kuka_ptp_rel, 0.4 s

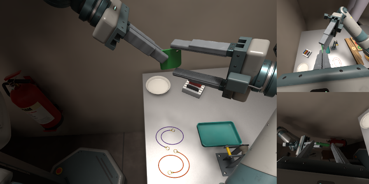R joints 44 39 -15 86 -48 101 29, 553 -230 381, -31 94 -15, 6 -14 -99, 75. L joints 140 -6 -124 121 -131 34 -55, 525 -200 389, 55 -49 -67, -61 -79 8, 2. Torso joints 799. Camera 304 -429 641, 33 54 -78, 79 -61 -9

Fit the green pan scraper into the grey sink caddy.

R: PTP_REL {A1 -1.51, A2 2.10, A3 -1.70, A4 2.54, A5 4.70, A6 1.24, A7 -6.76}
L: PTP_REL {A1 -0.24, A2 1.44, A3 0.55, A4 3.41, A5 -7.65, A6 -1.44, A7 -8.80}
L: GRIP(0.3)
